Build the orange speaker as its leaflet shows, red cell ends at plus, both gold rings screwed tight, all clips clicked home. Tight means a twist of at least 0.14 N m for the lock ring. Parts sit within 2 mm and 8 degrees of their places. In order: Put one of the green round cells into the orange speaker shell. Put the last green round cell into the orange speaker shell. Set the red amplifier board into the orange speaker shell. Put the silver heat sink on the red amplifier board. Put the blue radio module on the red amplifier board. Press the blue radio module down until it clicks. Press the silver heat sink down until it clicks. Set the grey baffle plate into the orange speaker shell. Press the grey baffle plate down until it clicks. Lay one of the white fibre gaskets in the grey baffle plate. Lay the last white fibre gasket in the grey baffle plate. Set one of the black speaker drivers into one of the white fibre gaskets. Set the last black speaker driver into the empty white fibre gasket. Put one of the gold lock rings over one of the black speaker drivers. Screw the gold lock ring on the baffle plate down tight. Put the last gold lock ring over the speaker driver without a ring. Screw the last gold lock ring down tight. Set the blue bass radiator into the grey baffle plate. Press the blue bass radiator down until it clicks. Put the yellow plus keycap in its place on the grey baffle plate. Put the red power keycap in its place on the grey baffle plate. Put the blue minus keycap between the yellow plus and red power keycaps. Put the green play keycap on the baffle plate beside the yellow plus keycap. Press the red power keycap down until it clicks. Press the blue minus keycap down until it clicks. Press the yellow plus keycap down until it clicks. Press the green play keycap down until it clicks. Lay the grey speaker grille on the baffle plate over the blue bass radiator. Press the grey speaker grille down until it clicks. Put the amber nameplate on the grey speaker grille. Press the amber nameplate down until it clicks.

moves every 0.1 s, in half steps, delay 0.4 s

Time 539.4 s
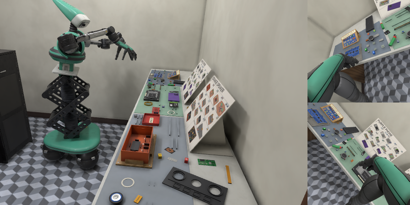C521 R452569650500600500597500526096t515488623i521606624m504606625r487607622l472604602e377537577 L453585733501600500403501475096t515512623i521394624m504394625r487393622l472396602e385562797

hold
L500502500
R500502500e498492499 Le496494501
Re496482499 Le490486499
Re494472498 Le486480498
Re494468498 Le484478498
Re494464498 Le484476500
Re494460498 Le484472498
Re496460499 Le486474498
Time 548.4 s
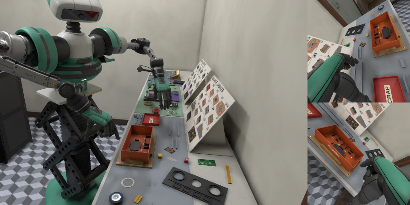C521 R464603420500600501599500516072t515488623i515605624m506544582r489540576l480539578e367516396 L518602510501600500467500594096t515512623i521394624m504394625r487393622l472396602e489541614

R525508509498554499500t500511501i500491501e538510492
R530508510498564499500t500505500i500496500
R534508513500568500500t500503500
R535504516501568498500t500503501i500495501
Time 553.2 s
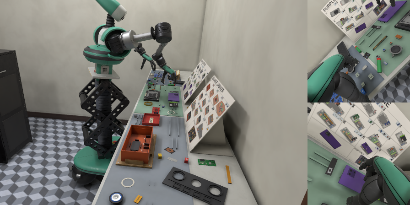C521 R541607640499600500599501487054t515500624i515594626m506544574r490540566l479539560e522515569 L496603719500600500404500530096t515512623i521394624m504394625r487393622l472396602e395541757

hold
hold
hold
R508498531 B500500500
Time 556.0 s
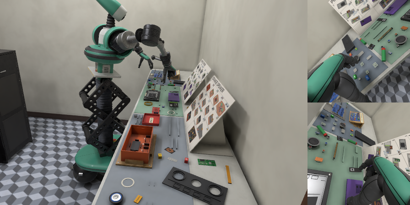C521 R536603633499600501546499589054t515500624i515594626m506544574r490540566l479539560e503518538 L491602727500600500403500525096t515512623i521394624m504394625r487393622l472396602e389541761

R505498489498502499500
R515496477497506497500
R522494465497510495500
R522496456497512495500e464554459
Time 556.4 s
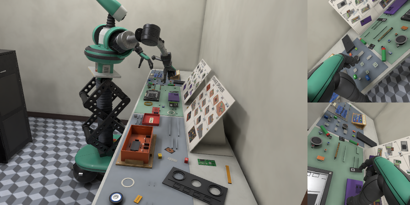C521 R537602633499600501542499591054t515500624i515594626m506544574r490540566l479539560e503517538 L492602727500600500403500525096t515512623i521394624m504394625r487393622l472396602e389541761

R520498458497512497500e462572458
R513502466496510499500e465586468
R505506483e468594481
R493508502499500502500e479600494
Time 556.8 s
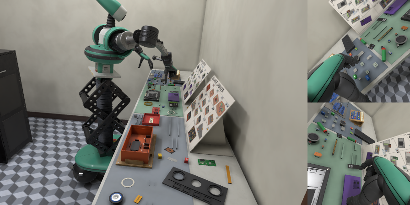C521 R539602628501600500545500589054t515500624i515594626m506544574r490540566l479539560e499521534 L492603727500600500403500525096t515512623i521394624m504394625r487393622l472396602e389541761

R485504523501494502500e488600507
R482500535501490502500e499590520
R479502540501488502500e505582528
R483496541502490501500e509562529
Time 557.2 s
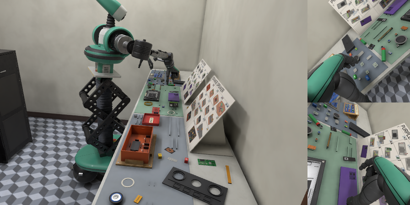C521 R542602621502600498551501586054t515500624i515594626m506544574r490540566l479539560e492538527 L491602727500600500403500525096t515512623i521394624m504394625r487393622l472396602e389541761

R487496532502492501500e508542523
R493498517e506524516
R496498505500498500500
hold
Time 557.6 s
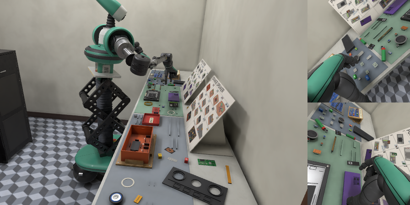C521 R539603628500600499546500589054t515500624i515594626m506544574r490541566l479539560e491558531 L491603727500600500403500525096t515512623i521394624m504394625r487393622l472396602e389541761

hold
hold
R509508536500518500500
R518518571500536500500
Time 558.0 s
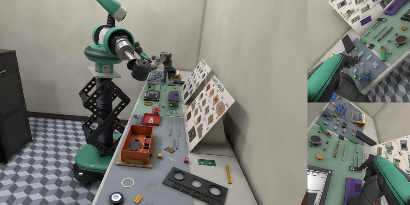C521 R537602632500600500542500591054t515500624i515594626m506544574r490541566l479539560e492564534 L492602727500600500403500525096t515512623i521394624m504394625r487393622l472396602e389541761

R521522599502548501500
R522522608502554501500
R521522612501556498500
R521522612501556498500
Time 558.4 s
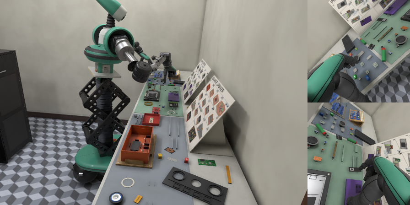C521 R538604637500600500549500587054t515500624i515594626m506544574r490540566l479539560e493567536 L491602727500600500403500525096t515512623i521394624m504394625r487393622l472396602e389541761

R522522610501556496500
R522522610501556496500
R522524610501554498500
R522522610501554498500
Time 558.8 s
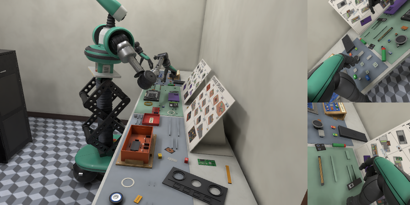C521 R543609658499600500578501563054t515500624i515594626m506544574r490540566l479539560e500585561 L492602727500600500403500525096t515512623i521394624m504394625r487393622l472396602e389541761

R521520599501550496500
R518518588501544496500
R514516572501536498500
R510510555501528498500e499464572
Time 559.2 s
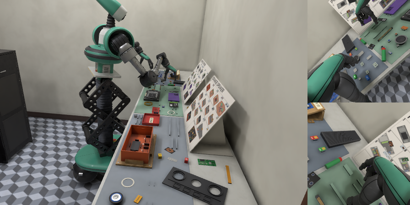C521 R548614681499600501596501528054t515500624i515594626m506544574r490540566l479539560e502591591 L492602727500600500403500525096t515512623i521394624m504394625r487393622l472396602e389541761

R506506531501516498500e505474536
hold
hold
hold
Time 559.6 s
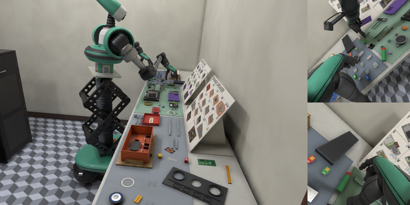C521 R551618698500600500600500498054t515500624i515594626m506544574r490540566l479539560e500587616 L492602727500600500403500525096t515512623i521394624m504394625r487393622l472396602e389541761

R499526502502502499500e505498495
R499552504502504499500e503498497
R499556502500504500500e498504499
R500542500e494506500
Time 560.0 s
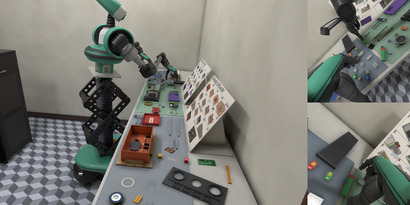C521 R552618701501600501600499494054t515500624i515594626m506544574r490540566l479539560e501583621 L492602727500600500403500525096t515512623i521394624m504394625r487393622l472396602e389541761

R498524499
hold
hold
hold
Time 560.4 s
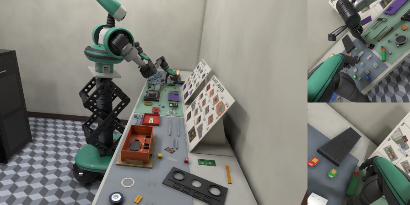C521 R552626701501600501600499492054t515500624i515594626m506544574r490541566l479539560e501583620 L492602727500600500403500525096t515512623i521394624m504394625r487393622l472396602e389541761

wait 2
Rt500505500i500496500
hold
Ri500496500
Rt500504500i500496500
Rt500504500i500496500
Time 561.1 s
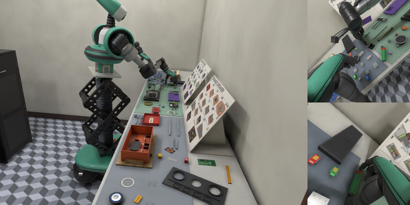C521 R552629701501600501600499491054t515500624i515594626m506544574r490541566l479539560e500584620 L492603727500600500403500525096t515512623i521394624m504394625r487393622l472396602e389541761

Rt500504500i500496500
Rt500504500i500496500
Rt500504500i500496500
Rt500501500i500499500
Rt500505500i500495500m500500499r500500499l500500499
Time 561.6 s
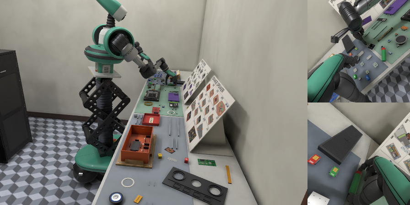C521 R552629701501600501600499491045t515506624i515588626m506544574r490541566l479539560e500584620 L492602727500600500403500525096t515512623i521394624m504394625r487393622l472396602e389541761

Rt500508500i500492500m500500497r500500497l501500497
hold
R500496500t500509500i500491500m500500497r500500497
R500490500i501491500m500500497r500500497l501500497
R500478500m500500497
R501464498m500500497r500500497
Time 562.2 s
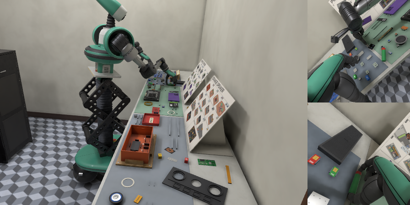C521 R552629701501600501600499491040t515509625i515585626m506544572r490540564l479539558e500584620 L492602727500600500403500525096t515512623i521394624m504394625r487393622l472396602e389541761

R501456498m500500497r500500497l500500498
R500454500
R500464500m500500497r500501497l500501498
hold
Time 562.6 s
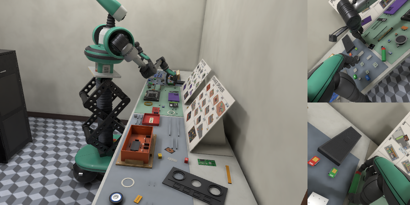C521 R552626701501600501600499491040t515510625i515585626m506544569r490540561l480539555e501584620 L492602727500600500403500525096t515512623i521394624m504394625r487393622l472396602e389541761

R500496500
Rm500501498r499501499l500501499
hold
Lm500501500
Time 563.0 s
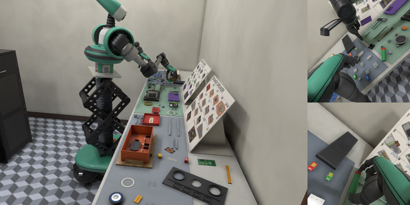C521 R552618701501600501600499492040t515510625i515585626m506544565r491541558l479540553e502582620 L492602727500600500403500525096t515512623i521394624m504394625r487393622l472396602e389541761

Rt501508499r500501499l500501499 Li498500500m500515500r500508501l500501501
Li496500500m500547485r500538496l502520507
Li495500500m501555465r502563471l505552499
Lm502543453r502554450l507563471
Li498500500m502519464r503528451l505543452
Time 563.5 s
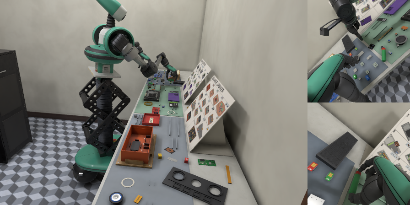C521 R552618701501600501600499492040t515510625i515585626m506545563r490542557l479541551e502582621 L492602727500600500403500525096t515512623i521394624m504394625r487393622l472396602e389541761

Ll502514460
R500498500 Lm501501494l500500484
Lm500500498r500499497l501500498
R496494478500488500500 L509508484500510500500t500495501i500505501r500500498l501500497
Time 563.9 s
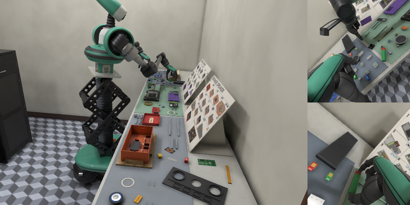C521 R552618701501600501600499492040t515510624i515585626m506545563r490542556l478542551e502582621 L492602727500600500403500525073t515512623i516396624m505454585r489459584l478457590e389541761

R486486436500468500500 L525524455500524500500t500489501i500511501
R480478399500452500500e522534359 L540538428500538500500t500492501i500508501
R476474382499442502500e519520337 L550544414501546498500t500494500i500506500
R474472377499436502500 L550544414499548498500t500496501i500505501
